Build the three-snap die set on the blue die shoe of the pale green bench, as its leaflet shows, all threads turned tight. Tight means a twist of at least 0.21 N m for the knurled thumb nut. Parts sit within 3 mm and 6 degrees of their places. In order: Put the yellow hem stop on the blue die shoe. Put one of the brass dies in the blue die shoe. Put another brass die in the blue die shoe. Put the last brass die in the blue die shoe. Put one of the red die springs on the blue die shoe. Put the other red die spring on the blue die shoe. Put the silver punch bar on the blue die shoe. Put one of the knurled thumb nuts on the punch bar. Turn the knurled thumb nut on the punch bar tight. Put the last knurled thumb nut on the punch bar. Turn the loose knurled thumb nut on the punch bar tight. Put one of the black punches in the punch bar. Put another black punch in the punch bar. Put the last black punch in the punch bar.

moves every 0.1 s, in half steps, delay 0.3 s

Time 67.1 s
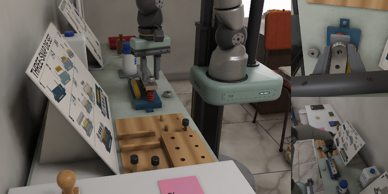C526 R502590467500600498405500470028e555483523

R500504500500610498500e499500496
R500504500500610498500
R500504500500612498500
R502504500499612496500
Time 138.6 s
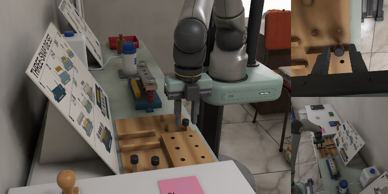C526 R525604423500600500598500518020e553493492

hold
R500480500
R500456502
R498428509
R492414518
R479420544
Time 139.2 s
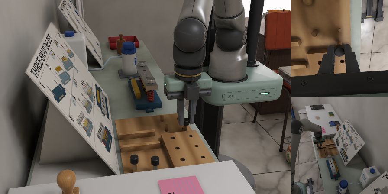C526 R525602423500600500598500517016e553493492

R469440566
R463464584
R459482591
R457488595
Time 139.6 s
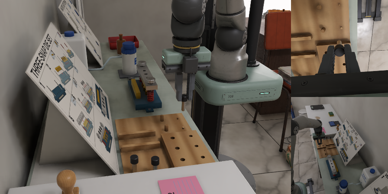C526 R522586428500600500598500518016e558487501

R457488595
R457488593
R457488593
R457492595
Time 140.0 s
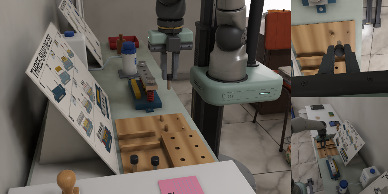C526 R514580448500600499598500517016e562483514

R461500591
R471520566
R483536536
R493528514
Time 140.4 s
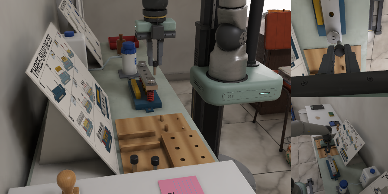C526 R505578469500600499598500518016e566481522

hold
hold
hold
R500506500
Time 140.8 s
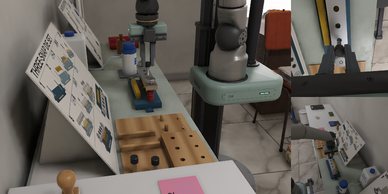C526 R500583478500600500598500518016e565481523

R500512500
R500516500
R500518500
R500522500
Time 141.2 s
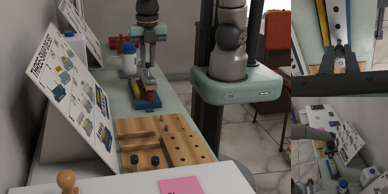C526 R500584478500600500598500518016e565481523

R500526500
R500528500e483502496
R500526500
R500516500
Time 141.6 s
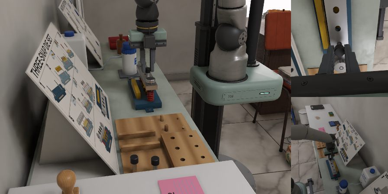C526 R500588478500600500598500517016e563481522

hold
hold
R500504500500500500510
hold
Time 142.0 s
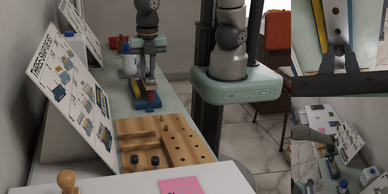C526 R500592478500600500598500518016e561481521

hold
hold
R500494500
R500476498
R502460489
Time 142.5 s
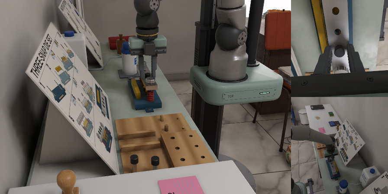C526 R500593478500600500598500518026e560482521

R502462454
R502474418
R502492399
R505502394
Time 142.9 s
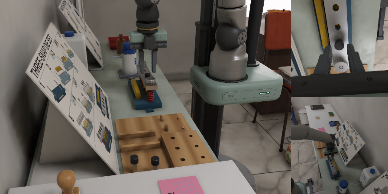C526 R500587476500600500598500517026e562481522

R505506392
R504506395500500500506
R504508395e465530444
R505508394e465532444
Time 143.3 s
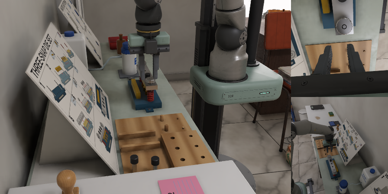C526 R501585454500600500598500517026e557484513

R504506395
R504506395
R505508394
R505508394
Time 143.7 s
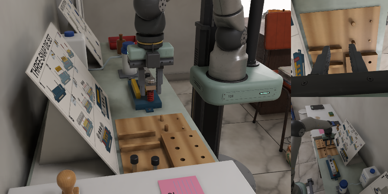C526 R502587428500600501598500517032e548492497

R504508395
R502508395
R504512395e482574428
R505518401e485582430
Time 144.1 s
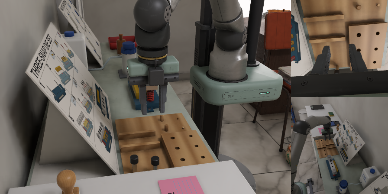C526 R503588408500600501598499517032e545500485

R501534430
R502544461
R499528484
R501510496
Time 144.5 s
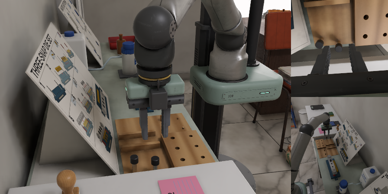C526 R503592386500600501598499517032e541517468

hold
hold
R498520500
R498538500
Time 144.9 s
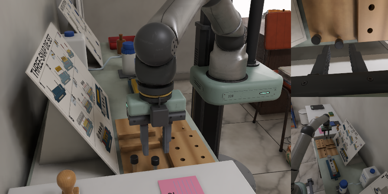C526 R504597383500600500598500517032e541523464

R500536500
R500520500
R500508500
hold
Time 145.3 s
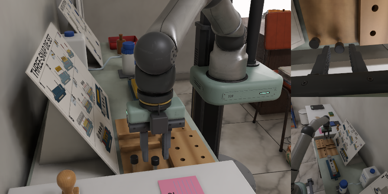C526 R503602383500600500598500517032e540524463

R500500500498500500467
hold
hold
hold
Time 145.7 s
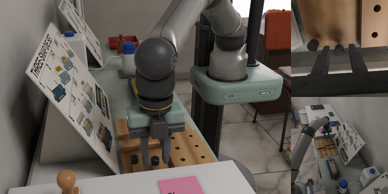C526 R503604383500600500598500517031e540525463

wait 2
R500480500
R500456502
R500430508
R500416518
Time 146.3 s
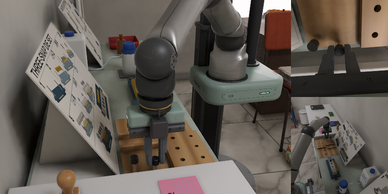C526 R503604383500600500598500517016e540524463

R498422546
R495442573
R495464591e506426574
R495484597
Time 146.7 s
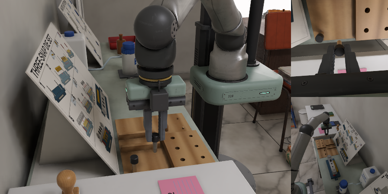C526 R503588386500600499598500518016e542519466

R494492602
R496492601
R496492601
R494494602
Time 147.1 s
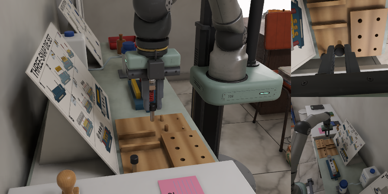C526 R502581409500600499598500518016e545500486

R494492602
R494492602
R496492601
R496492601
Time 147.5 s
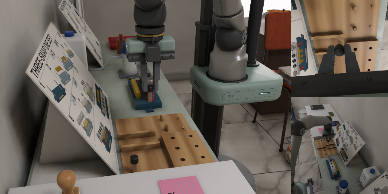C526 R501580431500600499598500518016e551490500

R494492602
R494494602
R496494601
R495494599
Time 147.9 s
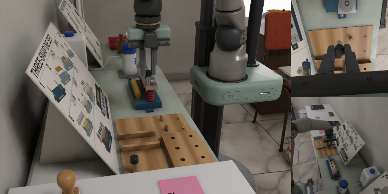C526 R500578451500600499598500518016e557485510

R493498600
R494506595
R497524568
R498536537
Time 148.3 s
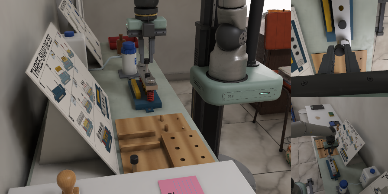C526 R499577476500600499598500517016e566480524

R499528515
hold
R500500500
hold
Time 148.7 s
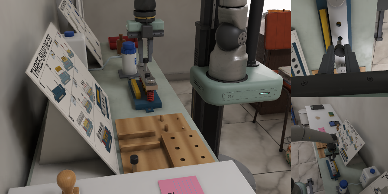C526 R499583486500600499598500517016e567480526

hold
R500504500
R500510500
R500514500
R500518500
R500524500
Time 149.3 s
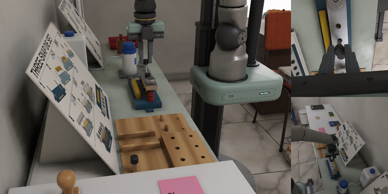C526 R499583486500600499598500517016e567480526

R500528500
R500528500
R500524500
R500516500
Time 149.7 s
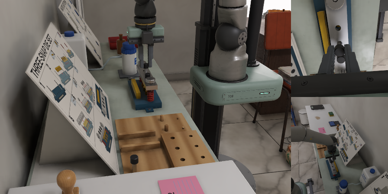C526 R499588486500600499598500517016e565480524

hold
hold
R500502500500500500510
hold
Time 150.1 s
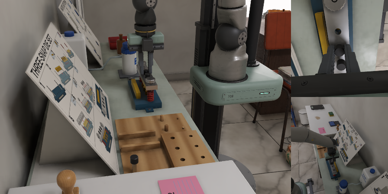C526 R499592486500600499598500517016e563481523

hold
hold
R500488500
R500468498
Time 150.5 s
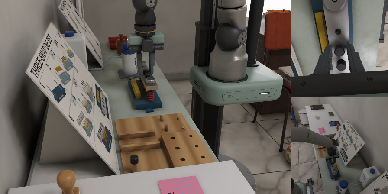C526 R499593486500600499598500518026e563481523

R499460476
R497466439
R495480411e472508475
R495496401
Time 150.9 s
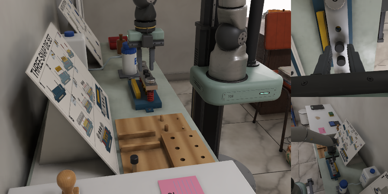C526 R499588485500600499598500517026e564481524

R492504399
R496506397
R494506399500500500506
R494506399
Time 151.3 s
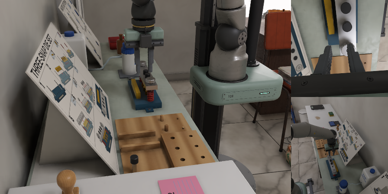C526 R497585466500600500598500517026e559482519

R494506399
R494506399
R494506399
R494506399e469542441
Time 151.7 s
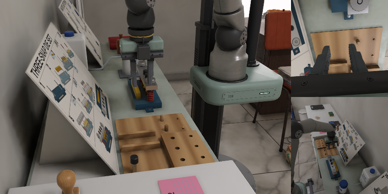C526 R496586441500600500598500517032e549489503

R494506399
R493506401
R496506398
R494506399
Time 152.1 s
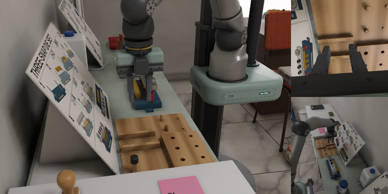C526 R495587422500600500598500517032e544496493

R492510399
R493516401
R495526419
R497540449
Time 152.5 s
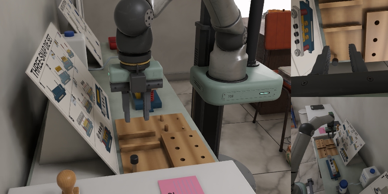C526 R493588399500600500598500517032e539509477

R499536478
R498520492
hold
hold
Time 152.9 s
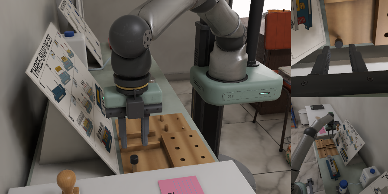C526 R492596384500600500598500517032e536528463

hold
R500520500
R500540500
R500538500
R500520500
